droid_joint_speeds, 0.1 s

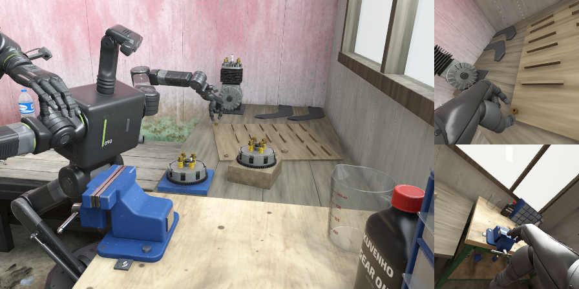R joints 163 91 -76 126 -81 103 -144, 327 -376 304, 35 0 -94, 94 1 35, 96, tips 15 -12 123, 21 106 124, 4 106 125, -13 107 122, -28 104 102. L joints 94 139 -75 131 67 -76 70, 198 604 48, 0 0 -100, -31 -95 0, 13, tips 15 -27 125, 15 -67 125, 6 -44 74, -10 -41 66, -22 -39 60. Torso joints 126. Base. Camera 1056 -906 541, -46 82 -34, 87 50 2

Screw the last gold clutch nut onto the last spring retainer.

[0.00, -0.01, 0.00, -0.01, 0.00, 0.01, 0.00, 0.00, 0.000, 0.000, 0.000, 0.000, 0.000, 0.000, 0.000, 0.000, 0.000, 0.000, 0.000, 0.000, 0.000, 0.000, 0.000, 0.10, -0.07, -0.02, 0.01, -0.04, -0.11, 0.02, 0.86, 0.000, 0.000, 0.000, 0.000, 0.000, 0.000, 0.000, 0.000, 0.000, 0.000, 0.000, 0.000, 0.000, 0.000, 0.000, -0.002, 0.000, 0.000, 0.00]
